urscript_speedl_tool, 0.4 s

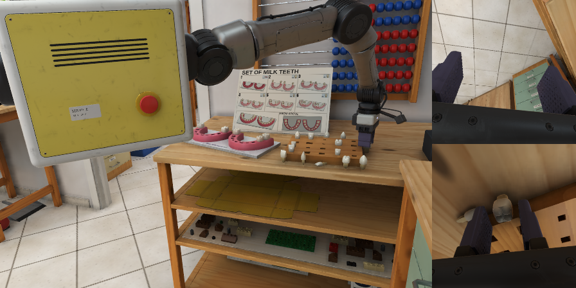R 500 374 1026, 0 100 0, -60 0 -80, 36. L -403 55 1046, 0 100 0, 93 0 36, 94. Base. Camera 1196, -2 32 95, 100 6 0

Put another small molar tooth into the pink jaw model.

speedl(in_tool([0.000, -0.001, 0.003, 0.00, 0.00, 0.00]), a=5) # right
rq_move(218) # right
speedl(in_tool([0.000, 0.000, 0.000, 0.00, 0.00, 0.00]), a=5) # left
rq_move(0) # left
set_base([0.000, 0.000, 0.000])
